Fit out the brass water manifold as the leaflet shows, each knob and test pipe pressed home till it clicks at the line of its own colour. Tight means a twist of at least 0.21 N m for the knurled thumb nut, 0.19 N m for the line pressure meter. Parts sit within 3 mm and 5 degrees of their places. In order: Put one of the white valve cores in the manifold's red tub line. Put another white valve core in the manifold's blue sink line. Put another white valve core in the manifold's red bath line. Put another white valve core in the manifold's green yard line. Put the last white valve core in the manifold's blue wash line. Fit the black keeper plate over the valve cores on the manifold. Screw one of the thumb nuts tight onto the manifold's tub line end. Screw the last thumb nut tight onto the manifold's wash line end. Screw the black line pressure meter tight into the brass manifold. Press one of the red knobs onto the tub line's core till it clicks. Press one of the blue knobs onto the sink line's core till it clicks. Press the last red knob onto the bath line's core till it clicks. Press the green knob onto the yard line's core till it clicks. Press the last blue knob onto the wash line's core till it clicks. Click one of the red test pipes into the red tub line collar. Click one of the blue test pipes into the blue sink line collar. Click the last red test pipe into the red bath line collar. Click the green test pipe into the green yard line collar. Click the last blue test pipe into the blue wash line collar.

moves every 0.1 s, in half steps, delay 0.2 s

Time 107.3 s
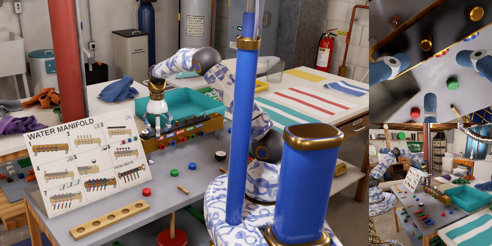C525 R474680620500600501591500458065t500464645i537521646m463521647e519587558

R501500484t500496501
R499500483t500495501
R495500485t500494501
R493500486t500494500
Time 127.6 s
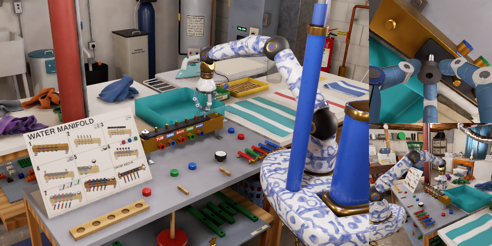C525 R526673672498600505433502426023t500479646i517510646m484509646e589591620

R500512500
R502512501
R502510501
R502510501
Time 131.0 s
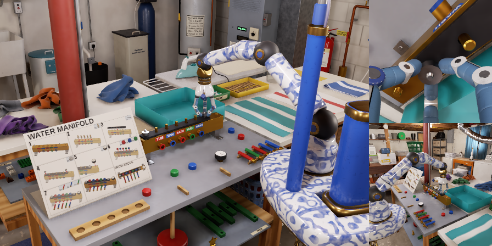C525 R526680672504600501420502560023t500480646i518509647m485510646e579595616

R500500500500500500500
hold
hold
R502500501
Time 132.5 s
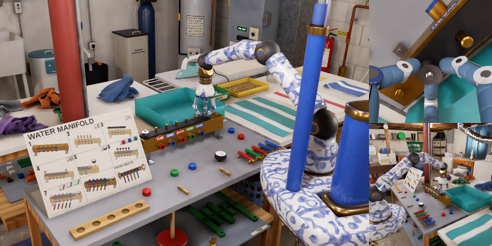C525 R526681673501600500424501564026t500478646i519510647m484510646e580594617

R488492500t500494500i505503500m493504500
R473496497t500493500i504503500m493503500
R464500501i503503500
R463502505t500498499
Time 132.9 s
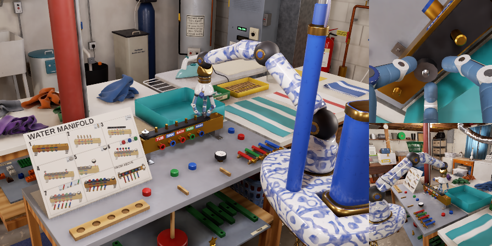C525 R524679673501600500424501565036t500471647i523512647m479513646e580595617

R471500515m499501500
R479500525t500504499
R491500532t500507499
R504500538t500509499
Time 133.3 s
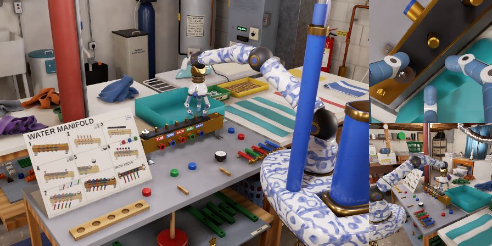C525 R517679674501600499424501565047t500462647i525514647m475514646e575601619

R522500540t500509498
R537500538t500507498
R539500518t500500501
R533500497t500497502
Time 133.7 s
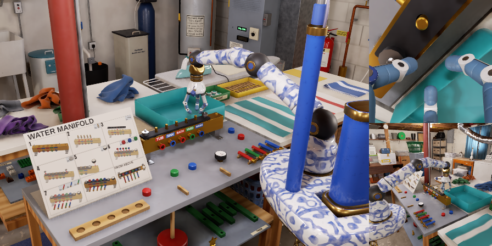C525 R518680680501600500425501566039t500475644i525514647m475515646e573607622

R529500485t500496502
R523498475t500493502
R512498467t500491502
R498500463t500491502
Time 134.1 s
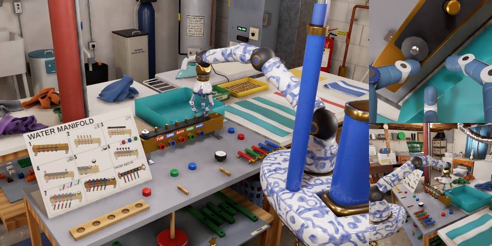C525 R524680680501600500424500565037t500477645i525514647m475515646e578602622

R483500468t500494502
R475500477
R470500490
R471500500t500502499
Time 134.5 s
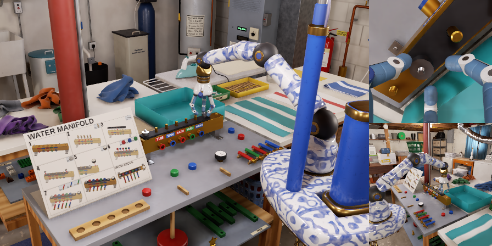C525 R523680674501600500424500565045t500466648i525514647m475515646e579597618

R472500513t500504499
R479500525t500505499
R491500532t500508498
R504502538t500509498
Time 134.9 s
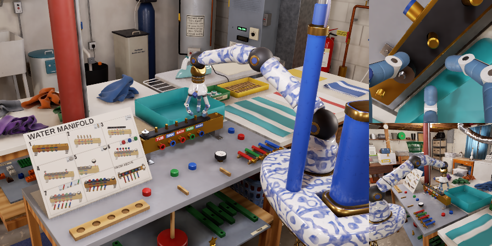C525 R518679673501600500424501565047t500463648i525514647m475515646e575601619

R522500540t500509498
R537500535t500505498
R536498514t500499500
R533500497t500497501
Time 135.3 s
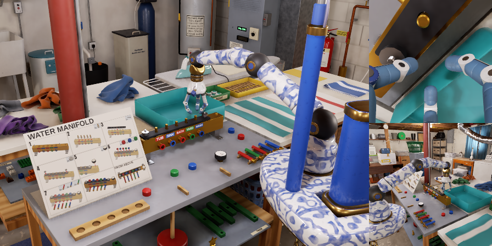C525 R518680680501600500425501566039t500475645i525514647m475515646e573608622

R528500487t500495502
R523498475t500492503
R512498467t500491503
R498500463t500491503
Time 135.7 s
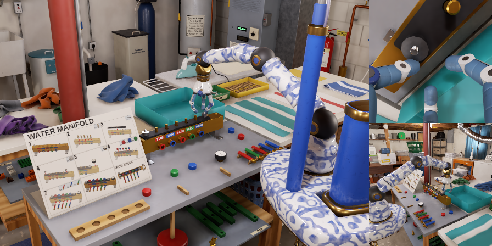C525 R524680680501600500424500565038t500477644i525514647m475515646e578602622

R483500468t500494501
R476500475t500498500
R480500487
Rt500502500
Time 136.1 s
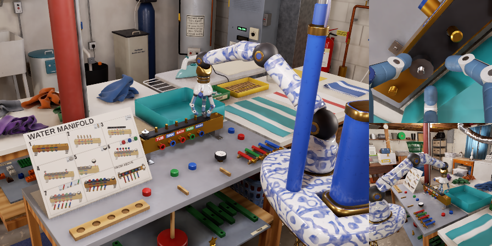C525 R524680674501600500424500565045t500466648i525514647m475515646e579597618

Rt500503499
R500500500t500504499
Rt500505499
R492500502t500505499
R480500506t500505499
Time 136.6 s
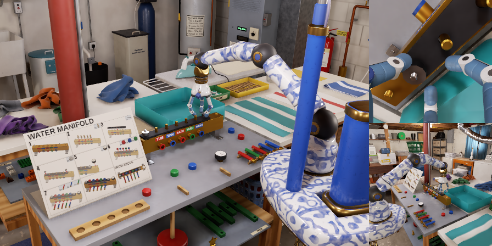C525 R521680673501600500424501565045t500466647i525514647m475515646e577597617

R475500517t500505499
R478500526t500506498
R490500534t500507498
R504500538t500507498
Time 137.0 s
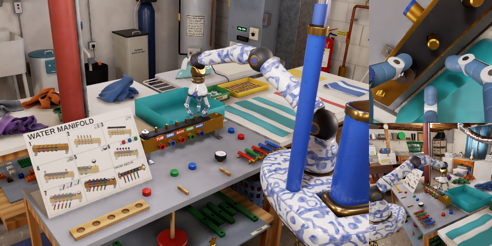C525 R518680673501600499424501565044t500466647i525514647m475515646e575601619

R522500540
R531498529
R531498511t500497501
R531498496t500496501
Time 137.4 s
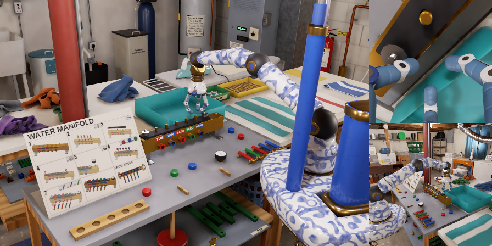C525 R517680680501600500424501565038t500476645i525514647m475515646e573608622

R530500486t500494502
R523500475t500491503
R510500466t500490503
R497500465t500490503
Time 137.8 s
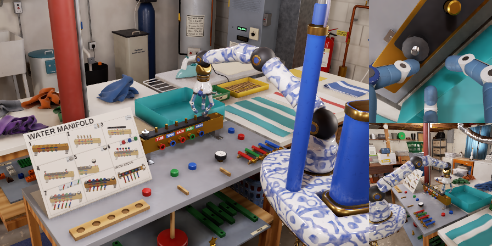C525 R524680681501600500424500565038t500477644i525514647m475515646e578602622

R485500469
R475500477
R470498490t500503499
R470500502t500505499
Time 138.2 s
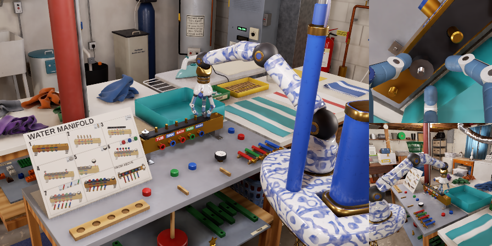C525 R524680674501600500424500565045t500466648i525514647m475515646e579597618

R472502513t500506498
R479500525t500507498
R490500534t500508498
R506500539t500508498
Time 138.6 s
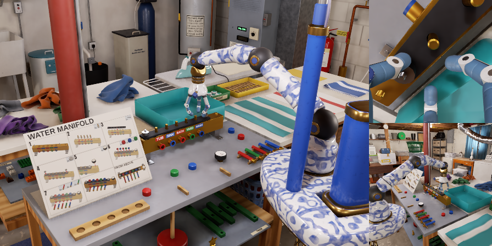C525 R517680674501600499424501565045t500465648i525514647m475515646e575601619

R523500538t500508498
R533500531
R531500511t500498501
R530500498t500497501
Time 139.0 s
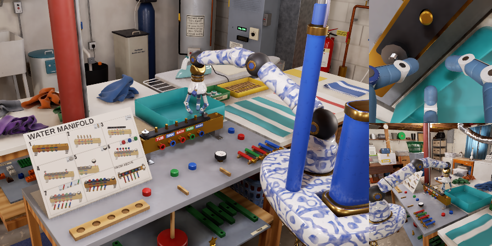C525 R519680681501600500424501565038t500476645i525514647m475515646e573607622

R530498486t500494502
R523498475t500492503
R510498466t500491503
R497500465t500490503
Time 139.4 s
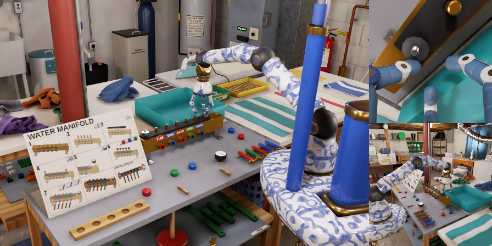C525 R525680680501600500424500565037t500478644i525514647m475515646e578602622

R483502468t500492502
R473502475
R478500486t500500499
Rt500502499
